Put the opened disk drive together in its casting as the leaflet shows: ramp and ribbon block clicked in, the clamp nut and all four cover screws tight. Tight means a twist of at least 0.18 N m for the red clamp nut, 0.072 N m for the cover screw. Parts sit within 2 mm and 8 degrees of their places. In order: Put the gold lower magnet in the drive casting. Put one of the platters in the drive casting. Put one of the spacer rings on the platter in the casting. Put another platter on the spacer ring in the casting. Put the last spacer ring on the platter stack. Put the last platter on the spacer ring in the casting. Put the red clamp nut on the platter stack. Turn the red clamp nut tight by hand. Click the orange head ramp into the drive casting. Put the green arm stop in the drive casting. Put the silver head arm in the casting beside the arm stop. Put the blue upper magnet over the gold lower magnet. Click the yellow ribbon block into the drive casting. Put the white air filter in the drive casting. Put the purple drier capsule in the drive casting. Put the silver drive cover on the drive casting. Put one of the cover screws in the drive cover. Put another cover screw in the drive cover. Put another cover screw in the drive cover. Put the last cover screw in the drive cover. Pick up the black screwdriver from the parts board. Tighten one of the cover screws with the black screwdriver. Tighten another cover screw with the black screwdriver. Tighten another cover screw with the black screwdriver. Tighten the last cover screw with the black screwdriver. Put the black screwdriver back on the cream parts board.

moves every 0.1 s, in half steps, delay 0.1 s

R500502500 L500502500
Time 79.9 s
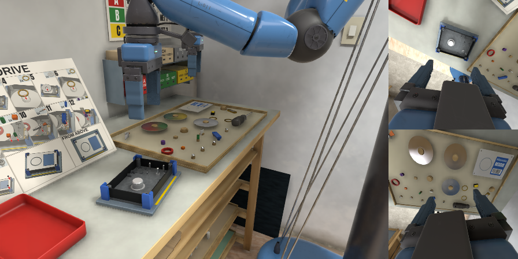C521 R504540497500600500517500599094e580507492 L479540380500600500517500599094e557504382

R534526499
R587554500500502500500
R619568502
R623564501500502500500
R623554501500502500500
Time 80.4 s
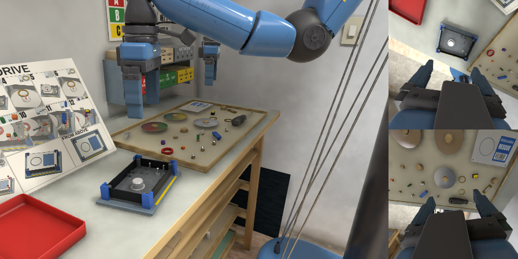C521 R523550497500600500518500598094e597513491 L479540380500600500517500599094e556504382

R623548499500502500500
R623536499500504500500
R625524501
R625512501500502498500
R627502501500502498500
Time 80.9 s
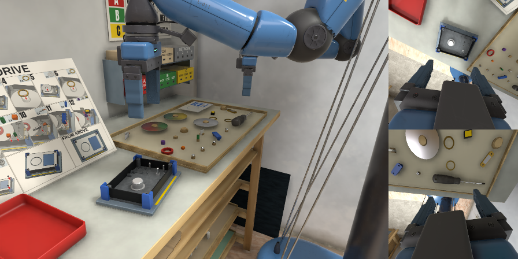C521 R557558498499600500520500598094e632515488 L479540380500600500517500599094e556504382

R615494500
R597492501500502500500
R569494501
R542500500502502498500
R520504501
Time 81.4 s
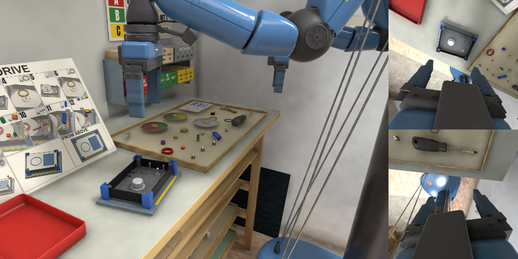C521 R583554498499600500522501598094e660505480 L480540380500600500517500599094e556504382

R508506501
hold
R500508500
hold
hold
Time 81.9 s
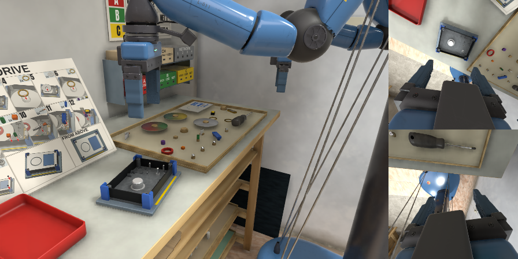C521 R585554498500600500522500597094e662504479 L479540380500600500517500599094e556504382

hold
R500512500
R500514500
R500512500
hold
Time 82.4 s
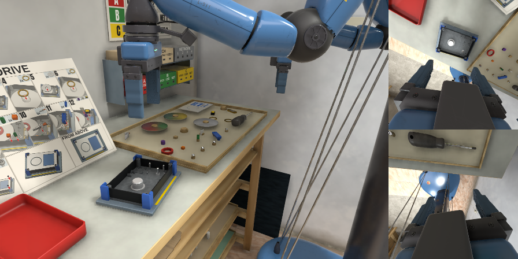C521 R585555498500600500522500597094e662504479 L479540380500600500517500599094e556504382

hold
B501500498
B506499489
R500508500 B514497475
B521495461
B527494450
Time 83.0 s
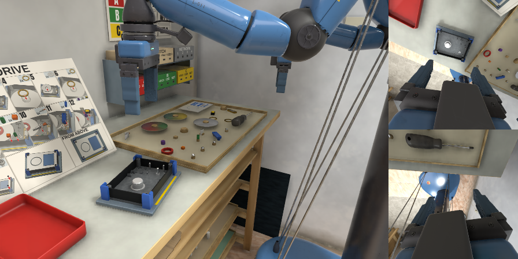C521 R586554500500600501526499597094e661504479 L476540386500600500520500598094e552504386

B531493442
B533493439
B531493442
B528494448
B522495458
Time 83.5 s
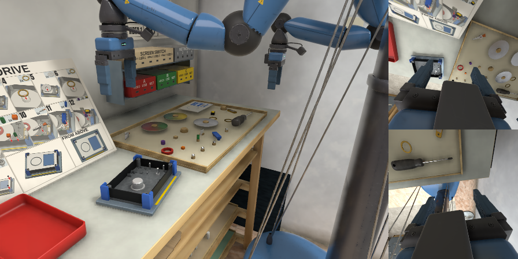C521 R584555516501600500546500589094e655504478 L453541428500600500541500591094e528504410

B514497472
B506499487
hold
hold
hold
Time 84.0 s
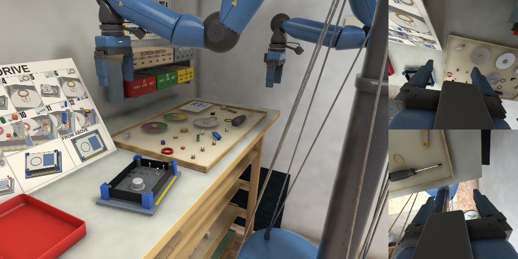C521 R586555523500600500554500584094e652504479 L447540446500600500549500587094e520504422

hold
hold
hold
hold
hold
